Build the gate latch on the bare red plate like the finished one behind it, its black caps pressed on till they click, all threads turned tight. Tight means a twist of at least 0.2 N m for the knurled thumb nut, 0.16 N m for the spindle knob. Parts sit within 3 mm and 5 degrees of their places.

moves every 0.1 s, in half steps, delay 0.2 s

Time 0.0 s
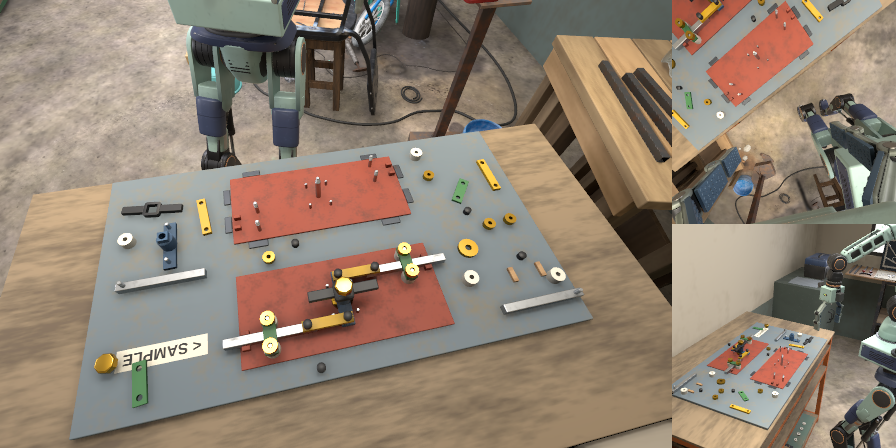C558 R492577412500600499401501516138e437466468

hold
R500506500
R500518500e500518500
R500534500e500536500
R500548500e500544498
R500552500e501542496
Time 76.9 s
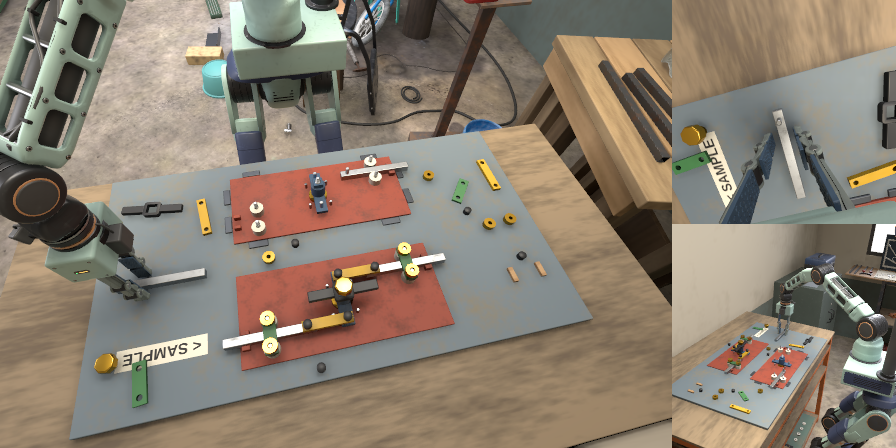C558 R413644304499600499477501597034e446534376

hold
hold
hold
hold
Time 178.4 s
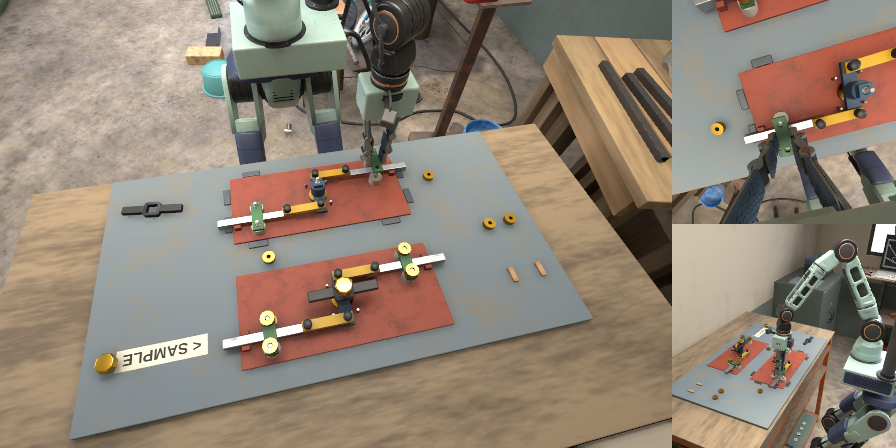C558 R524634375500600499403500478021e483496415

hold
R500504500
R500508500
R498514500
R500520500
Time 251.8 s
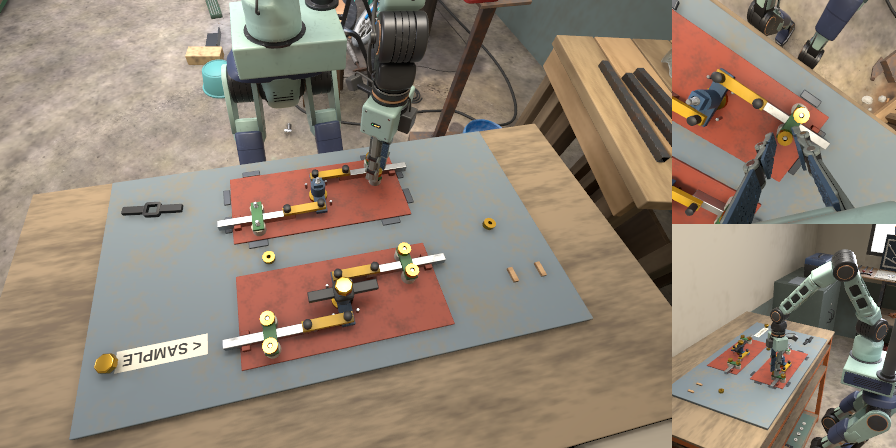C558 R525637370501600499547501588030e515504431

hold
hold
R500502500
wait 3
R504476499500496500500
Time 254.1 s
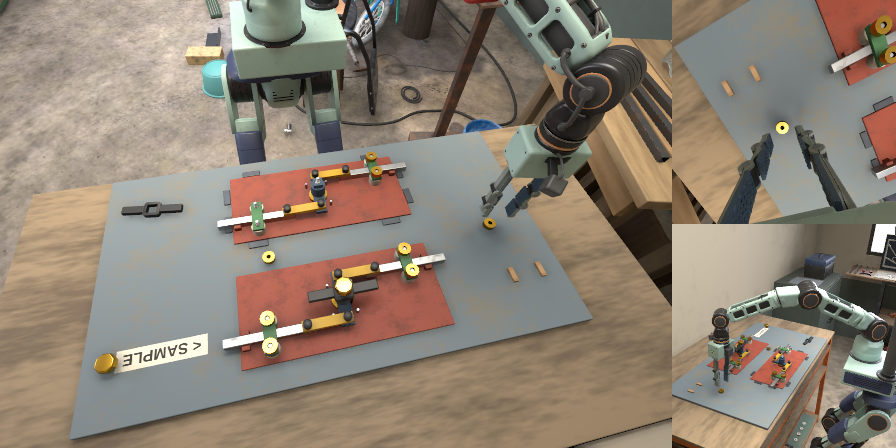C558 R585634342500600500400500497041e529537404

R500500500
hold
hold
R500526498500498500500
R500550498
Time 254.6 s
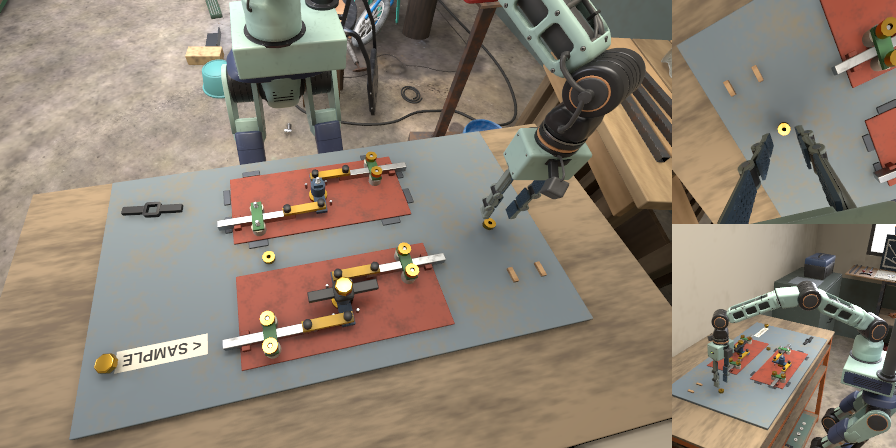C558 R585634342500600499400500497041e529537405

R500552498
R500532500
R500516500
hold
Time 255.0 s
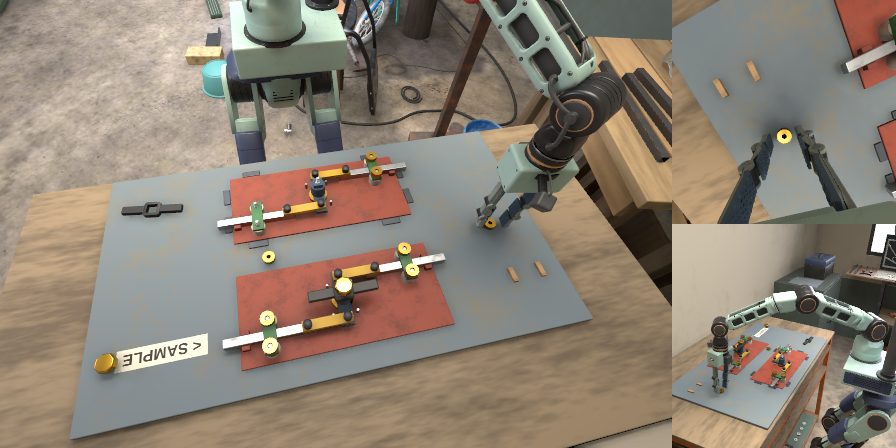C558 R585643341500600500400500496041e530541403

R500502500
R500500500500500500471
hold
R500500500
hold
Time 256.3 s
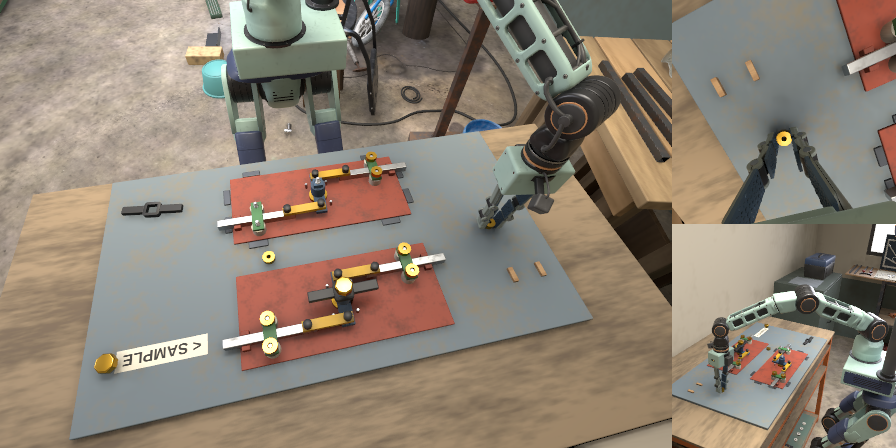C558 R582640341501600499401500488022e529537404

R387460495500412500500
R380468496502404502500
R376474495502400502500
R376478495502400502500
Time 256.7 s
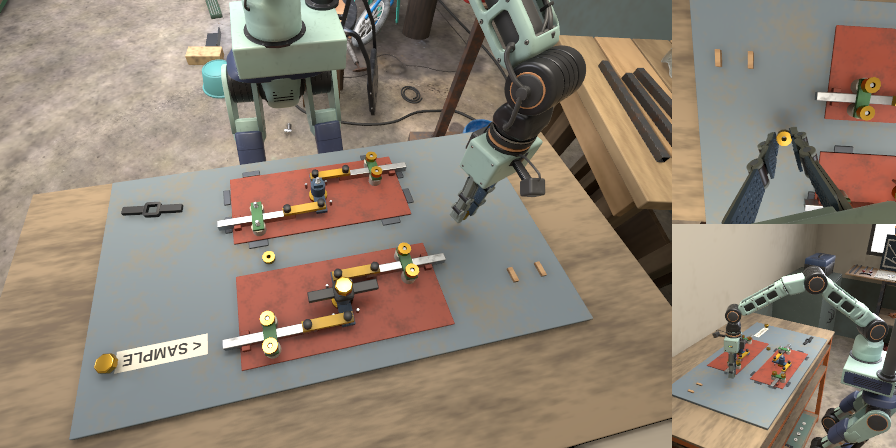C558 R560631340501600499426500433022e513519403

R376482495500400502500
R379486493500400502500
R379488493502402500500
R378490495502400500500
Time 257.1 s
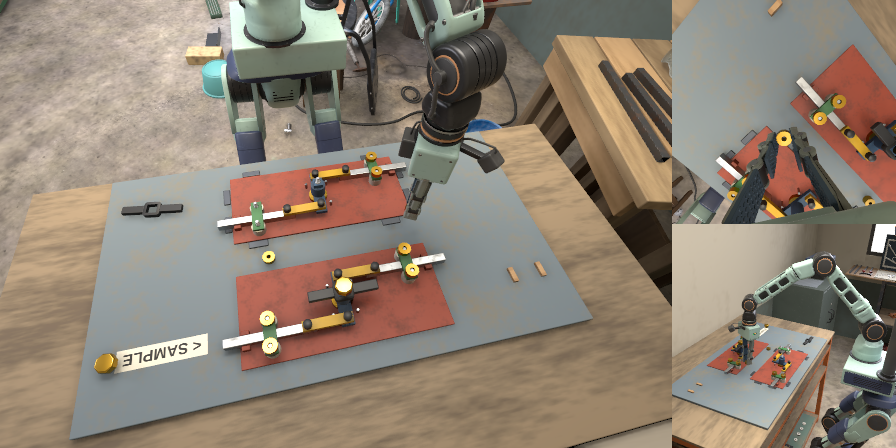C558 R533628339501600498491498400022e494508402

R380492496500400500500
R376494495500400502500
R379498493500402502500
R379500493502400502500e430492504
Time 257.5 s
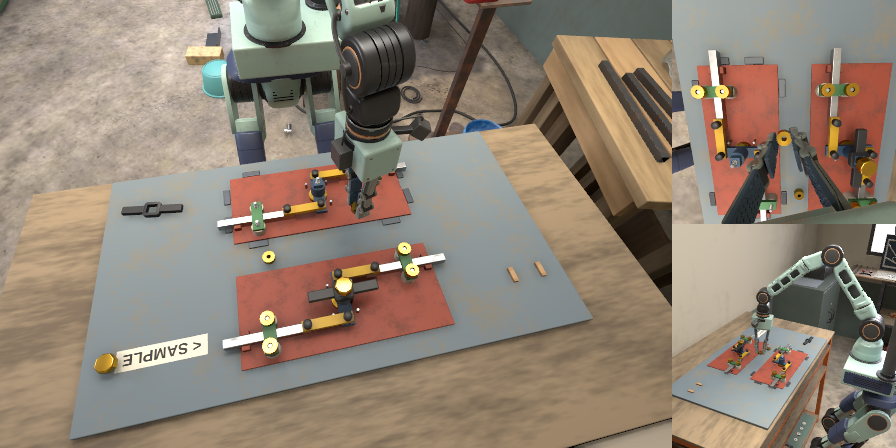C558 R506626338501600499561499421022e475503401

R376504495502398502500e430496504
R381506494500402500500e426500503
R395512494500414500500
R409516495500424500500e421514496
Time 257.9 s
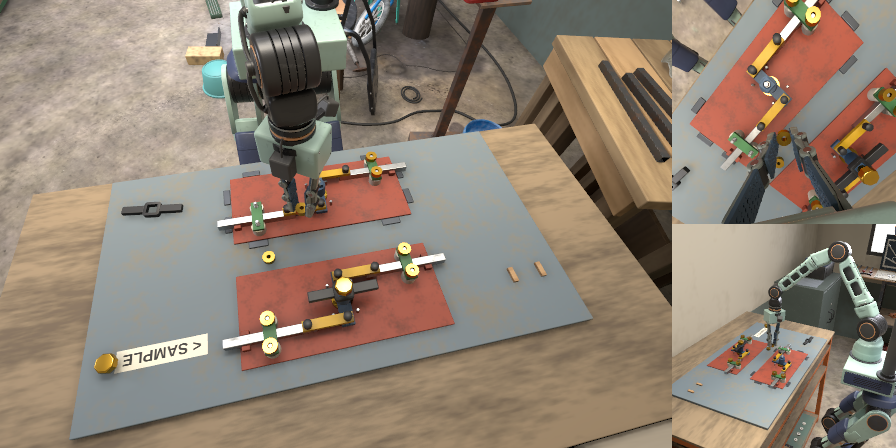C558 R480626336500600499598500482022e459502402

R431522498500442502500e412524492
R453526498500462500500e421528488
R478522497500482500500e449524489
R492512498500494500500e473514494
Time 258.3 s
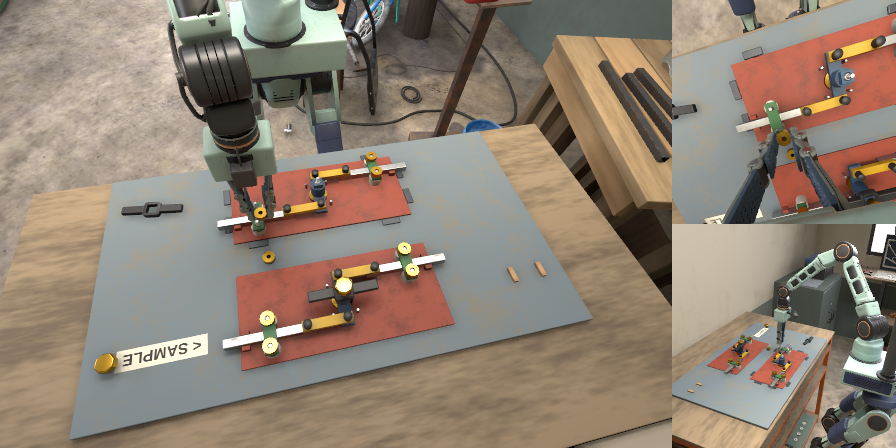C558 R464631335500600499597500526022e442506400

R498504500500498500500e486508499
Re490504500
hold
hold
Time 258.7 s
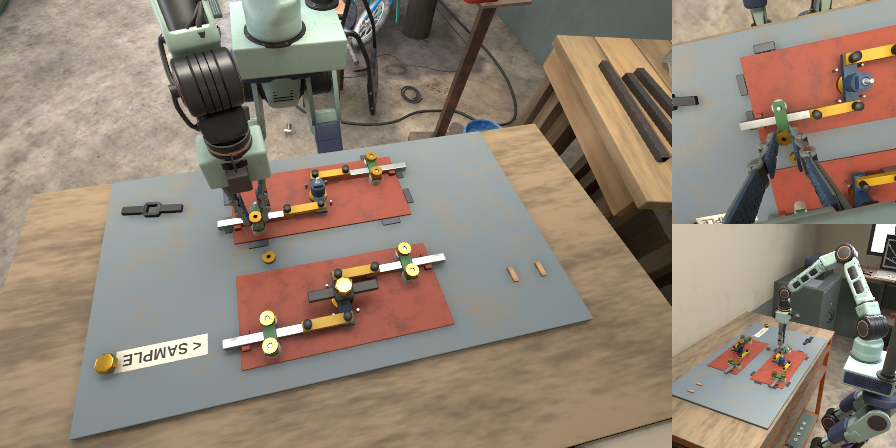C558 R463633335500600499596500529022e438508400

hold
R502504502e492504498
R502508502e486508497
R500510502e485510495
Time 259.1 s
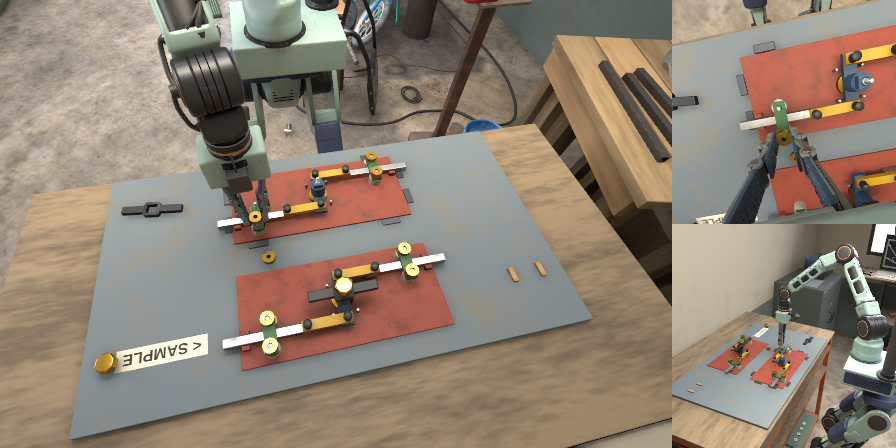C558 R463633335500600499596500529022e437509399

R500510500e487512495
R500512500e487512495
R500512500e489510494
Re493506496
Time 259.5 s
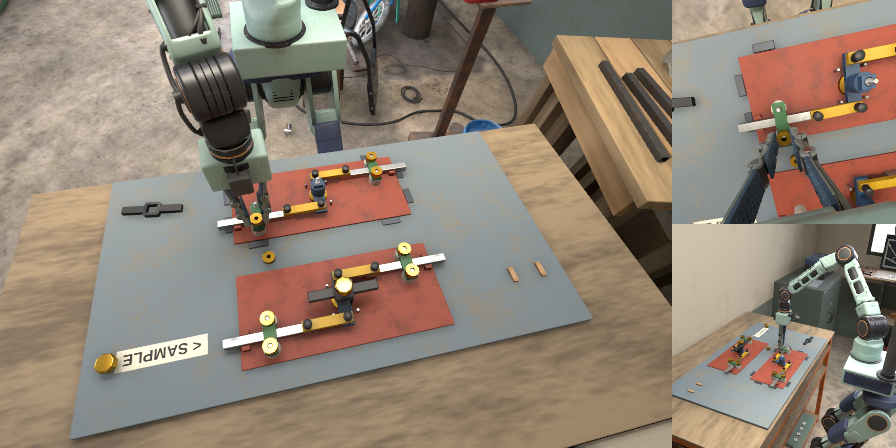C558 R463635335500600499596500529022e434511398

hold
hold
R502504500
R502504500500506500500
R502504500500536500500
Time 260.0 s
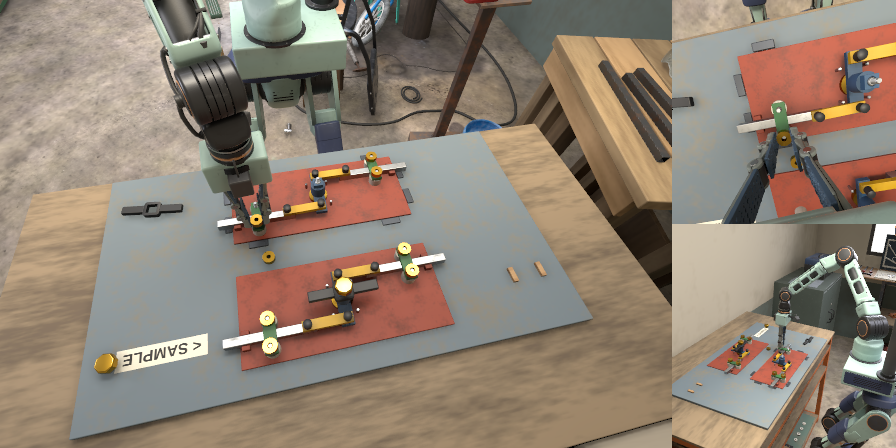C558 R463636335500600499596500529022e433512398

R502504500500570500500
R502504500500598500500
R502504500500614500500
R502504500500620500500
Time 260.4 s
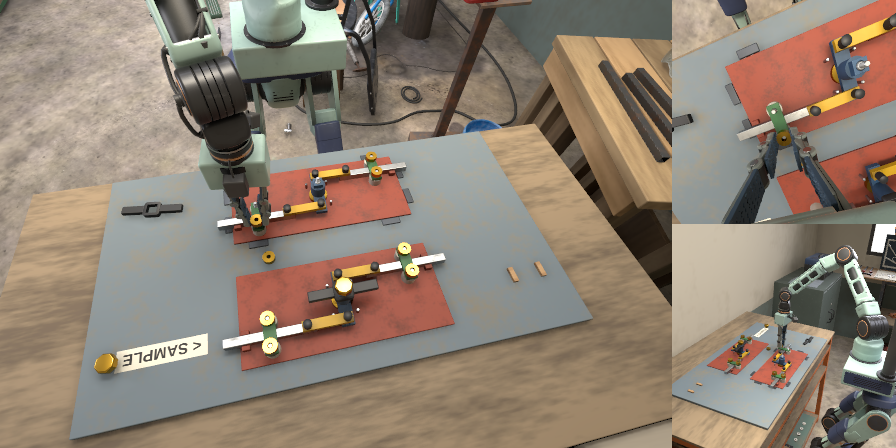C558 R463636335500600499600500494022e438510398

R502504498500622500500
R502504498500622500500
R502504498500624500500
R500504498500624500500
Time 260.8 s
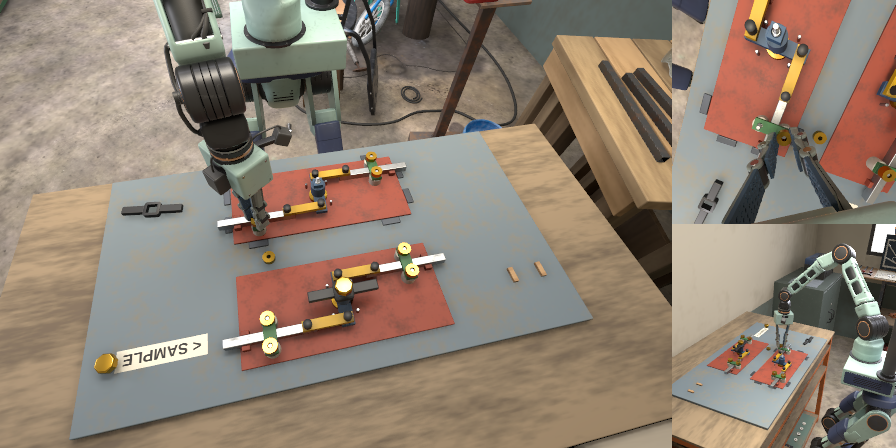C558 R463636335500600499559499419022e446506398

R500504498502620500500
R500504498502620500500
R500504498500622500500
R500504498500622500500
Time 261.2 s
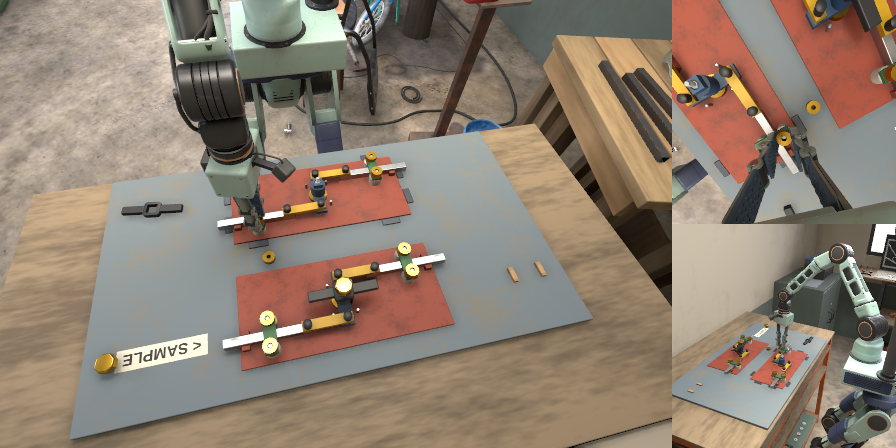C558 R463636335500600499473499404022e455505398

R500504498500620500500
R500504498500622500500
R500504498500622500500
R500504500500622500500
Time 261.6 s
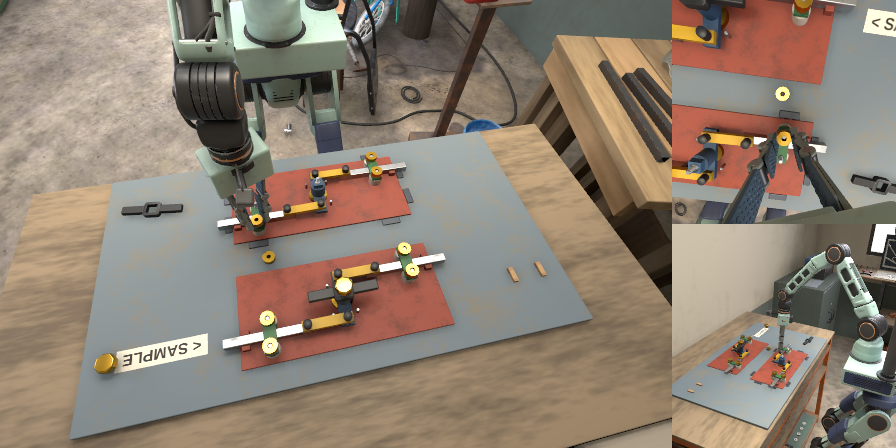C558 R463636335500600499408500461022e463504398

R500504500502624500500
R500504500502622500500
R500504500500620500500
R500504500500622500500
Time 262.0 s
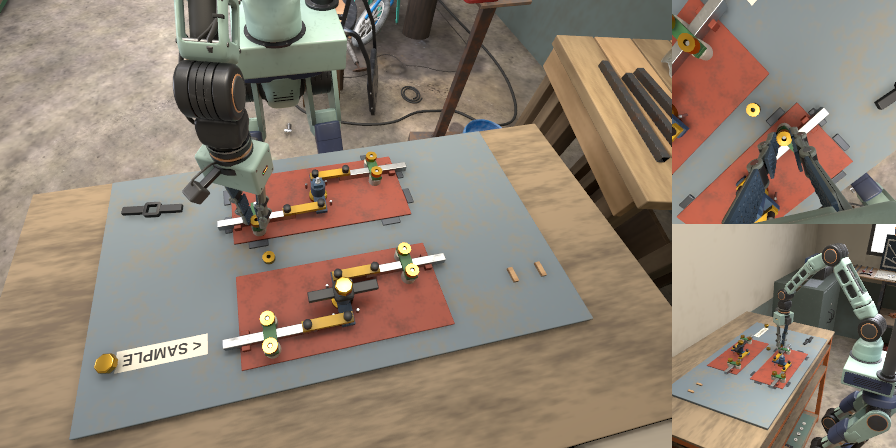C558 R463636335500600499412500548022e471505398

R500504500500624500500
R500504500500622500500
R500504500500622500500
R500504500500622500500
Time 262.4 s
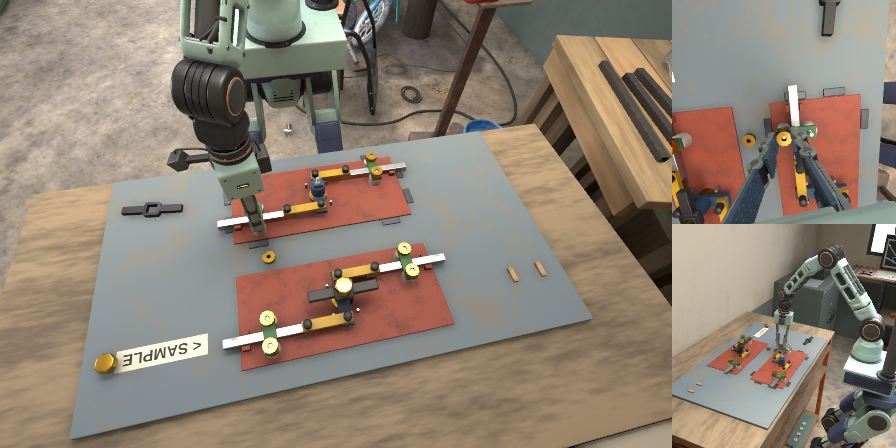C558 R463636335500600499483501599022e479506398

R500502500500620500500
R500502498502622500500
R500502498502622500500
R500502498500622500500
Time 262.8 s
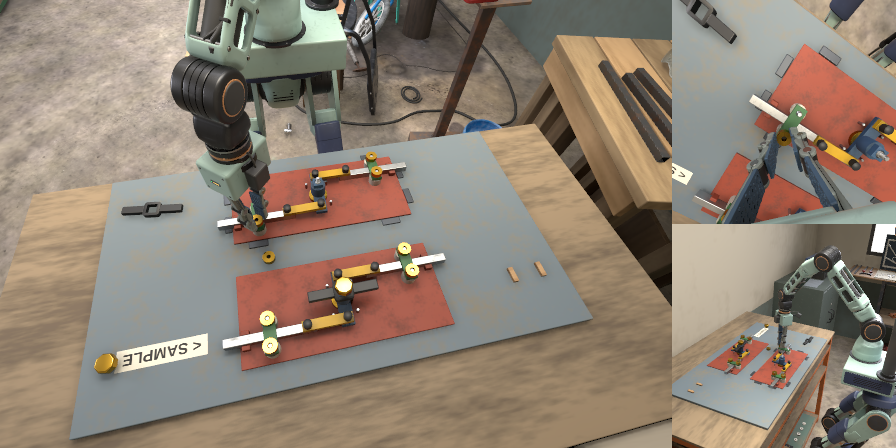C558 R463636336500600499567500575022e488509398

R500502498500622500500
R500502498500624500500
R500502498500614500500e558536496
R501502496500572500500
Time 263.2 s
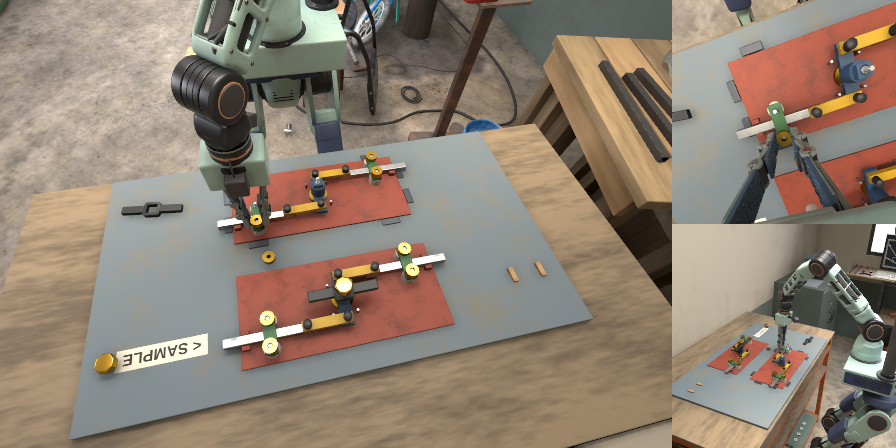C558 R463636336501600499600499494022e497513398

R501502496500528502500
hold
hold
R498502498500464500510
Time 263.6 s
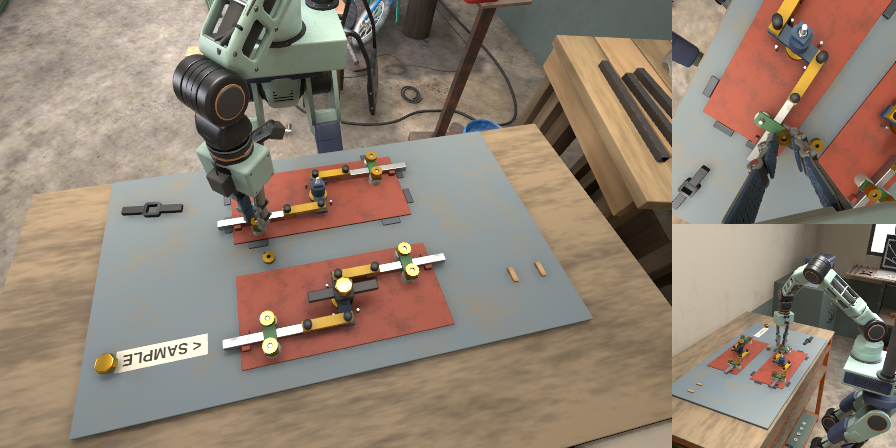C558 R463636336500600499588499453022e503517397

R498502498500426500507
R498500498500400502500
R500498500500388502500
R500500500500382500500
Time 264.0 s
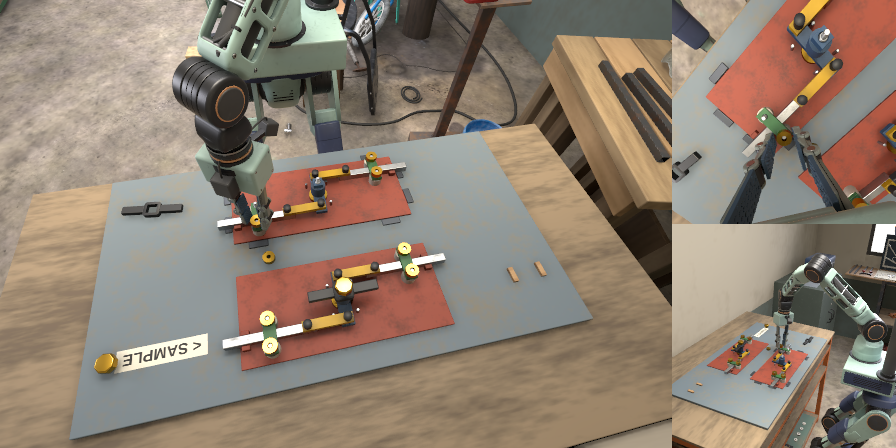C558 R463637336500600500599500487029e498514397

R500500500500380498500
R500500500500378500500
R498500500498378500500
R500500500500380500500
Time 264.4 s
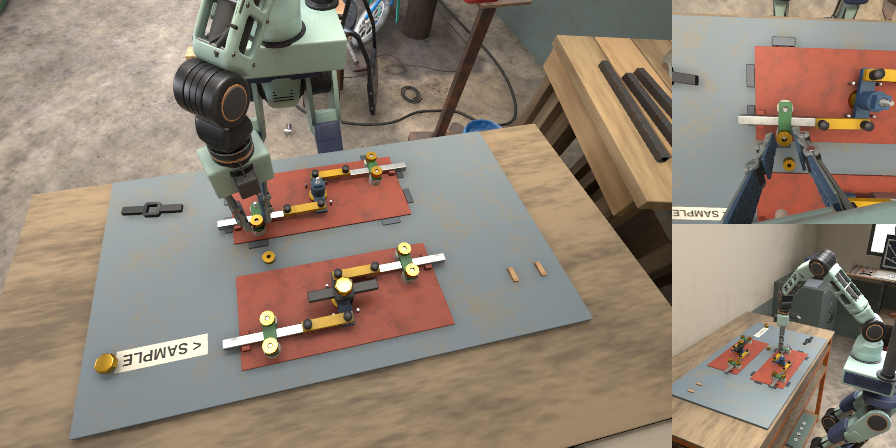C558 R463637335500600500573500569029e489509398

R498500500500380500500
R500500498500382500500
R500500500500380500500
R500498498500380500500
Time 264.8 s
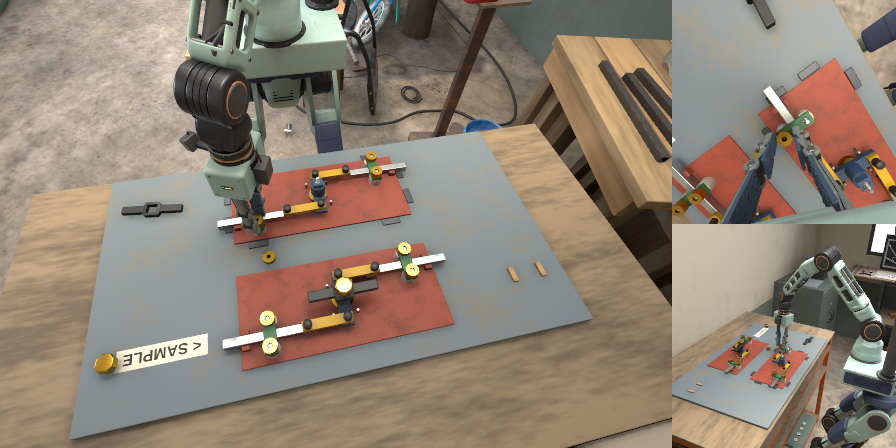C558 R463637335500600499491501600029e480506398

R500500500500380500500
R502500500502380500500
R502500500502382500500
R500500498500382498500
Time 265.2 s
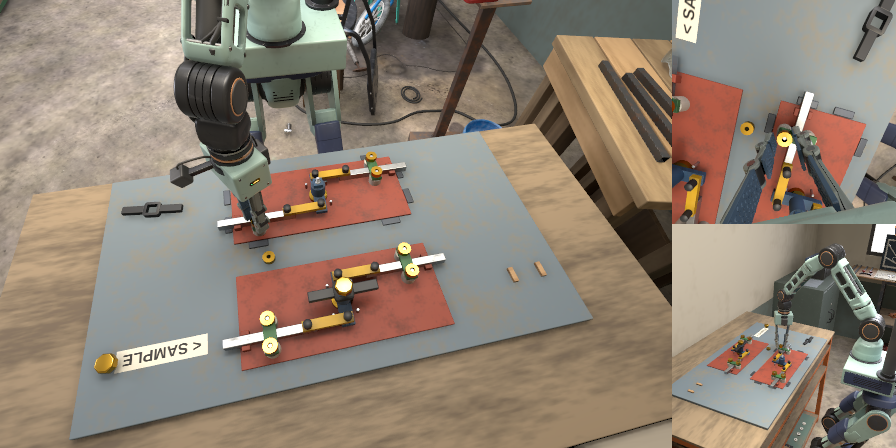C558 R463637335500600499416500555029e472505398

R500500500500380498500
R502500500500380500500
R502500502500380500500
R500502502500380500500
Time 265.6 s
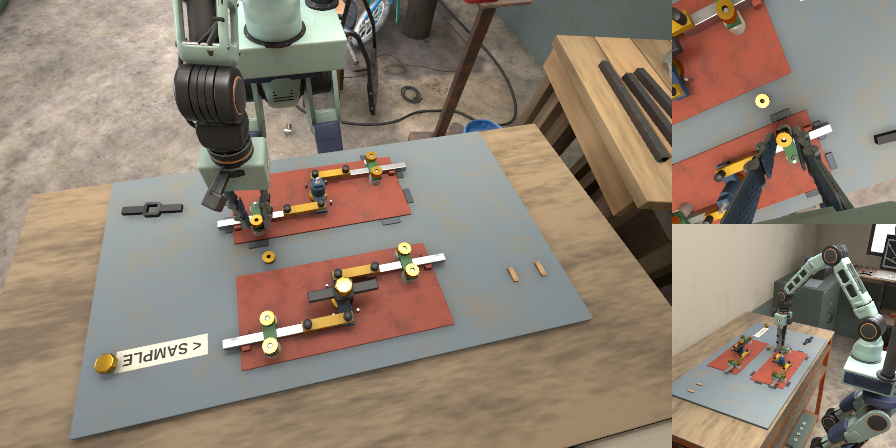C558 R463636335500600499405500469029e464505398

R500502502500380500500
R502500500500380500500
R502500500500380500500e469504500
R500500500500380500500
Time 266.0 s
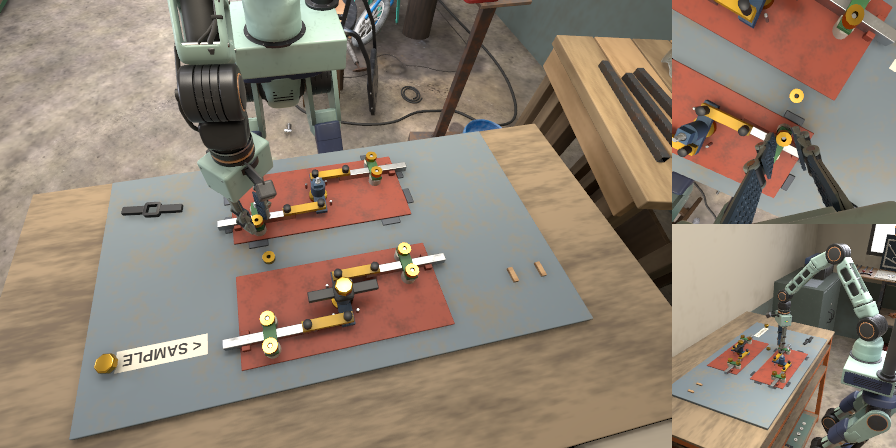C558 R464637335500600499465499406029e456505398

R500500502500380500500
R500500502500380498500
R500500502500378498500
R500500500500380500500
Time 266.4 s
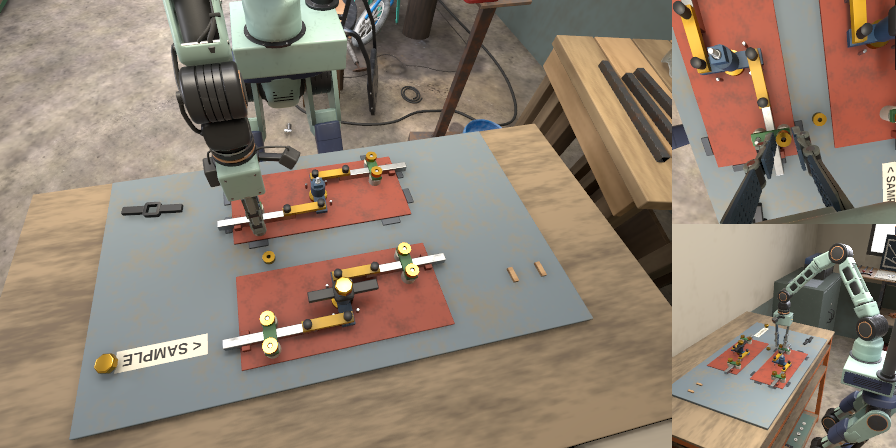C558 R463636335500600499552499414029e448506398

R500500500500382500500
R500502500500380500500
R498502500500388500500
R500500500500430500500
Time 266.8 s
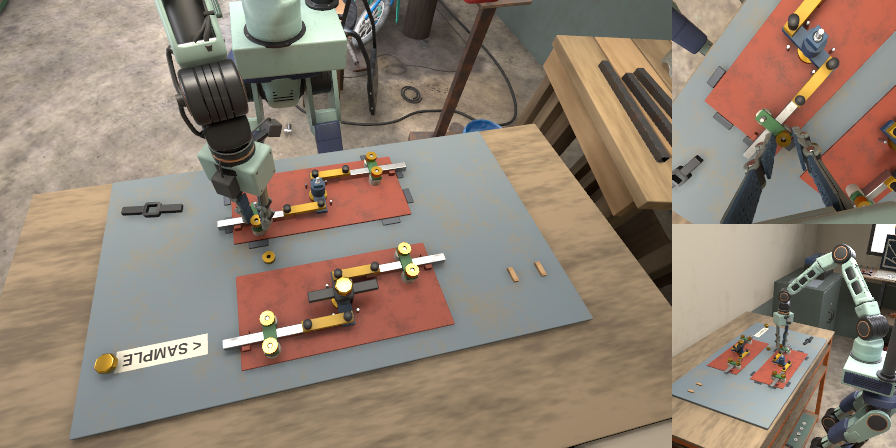C558 R463636335500600499599500487029e439509398

Re484508501
R500500500
hold
hold
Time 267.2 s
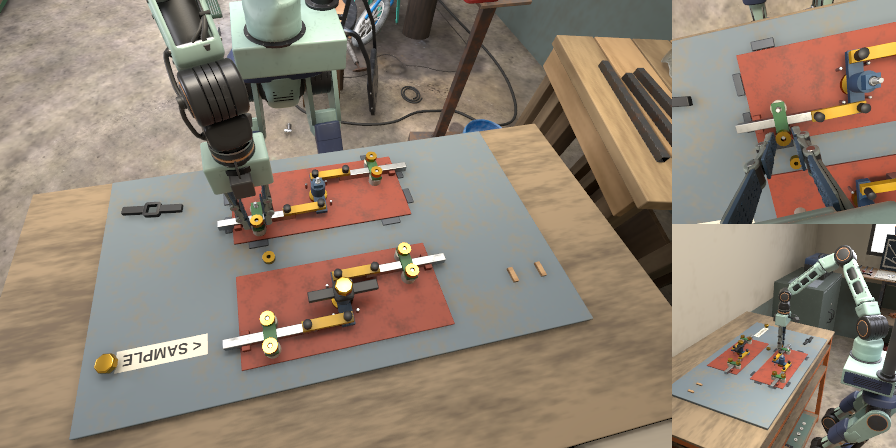C558 R463636335500600499596501529030e434511398

hold
R500500500500536500484
R500500500500574500500
R502500500500600500500
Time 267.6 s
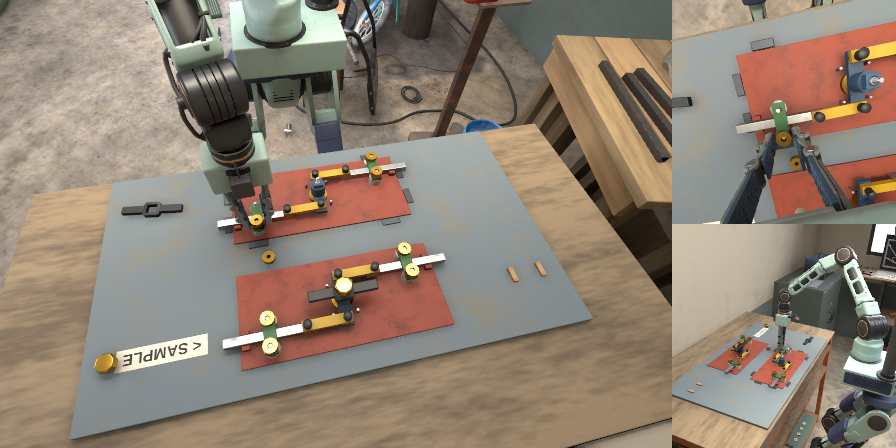C558 R463637335500600499598500519028e435511398

R502500500500614500500
R502500500500620500500
R502500500500620500500
R502500500500620500500
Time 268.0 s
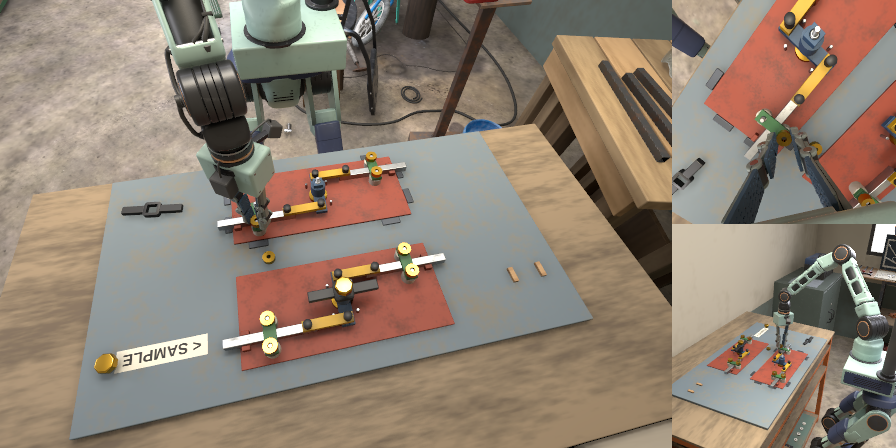C558 R463637335500600499582499442023e443508398

R502500498500622500500
R502500498500620500500
R500500498500620500500
R500500498500620500500
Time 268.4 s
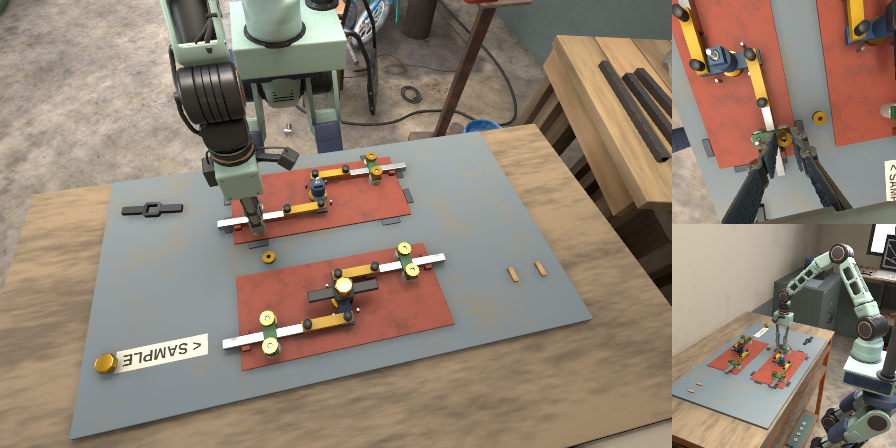C558 R463637335500600499494499400023e452506398

R500500498500620500500
R500500498500622500500
R500500498500622500500
R500500498500620500500
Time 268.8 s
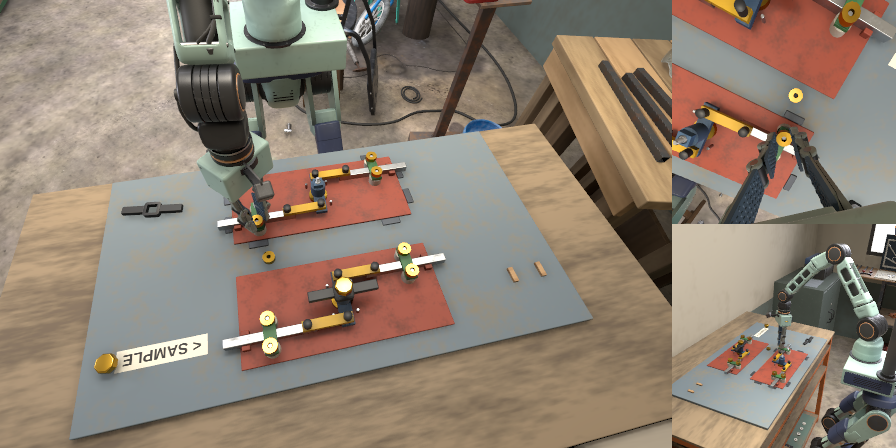C558 R463637335500600499418499442023e460505398

R500500498500620500500
R500500498500618500500
R498500500500620500500
R498500500500618500500
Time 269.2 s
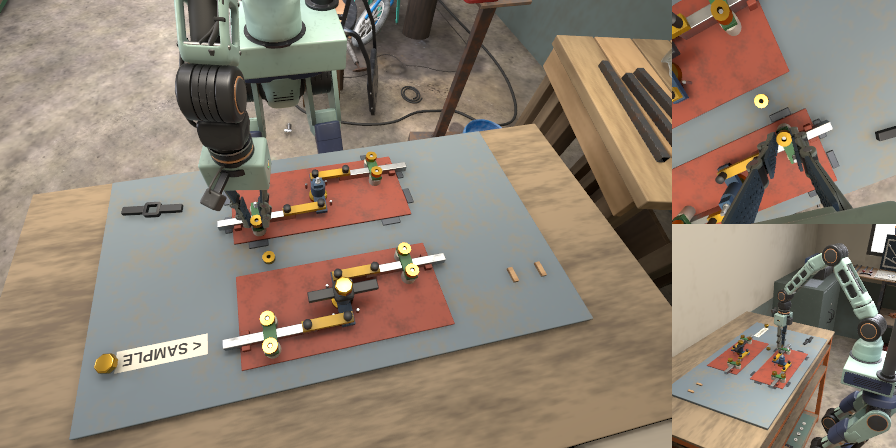C558 R463637335500600499402500518023e469505398

R498500500500620500500
R500500500500620500500
R500500500500620500500
R500500500500620500500
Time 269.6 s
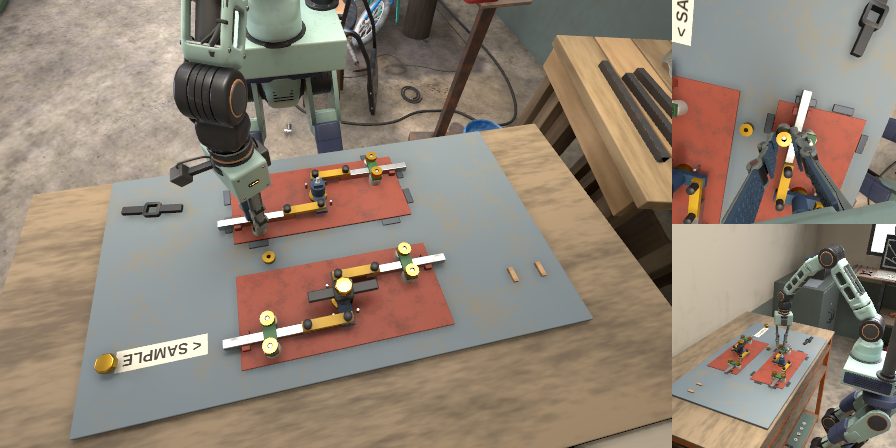C558 R463637335500600499452501588023e477506398

R500500500500620500500
R500500500500618500500
R500500500500620500500
R500500500500620500500
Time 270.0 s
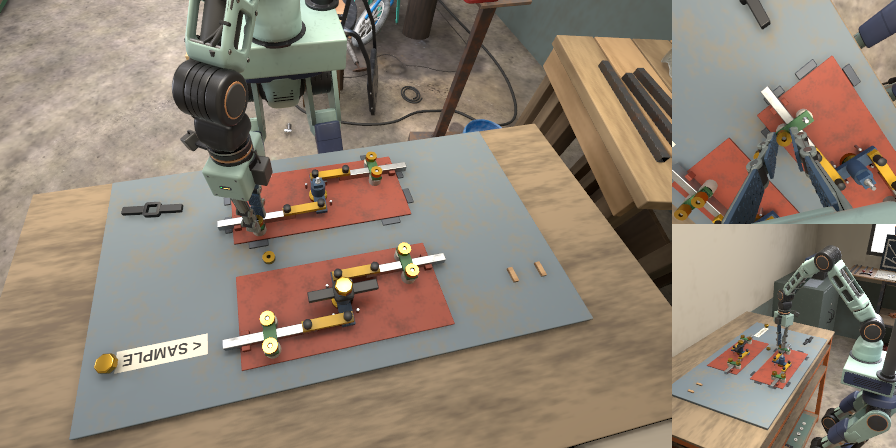C558 R463637336500600499549501587023e485508398

R500500498502620500500
R500498498502622500500
R500498498500620500500
R500498498498618500500
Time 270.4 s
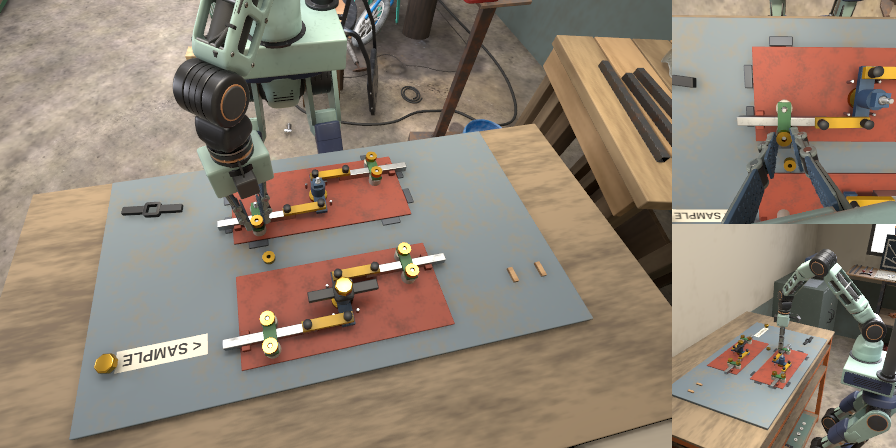C558 R463637336500600500599500516023e494512397

R500498498500612500500e551530498
R500498498500570500500
R500498498500526502500
hold
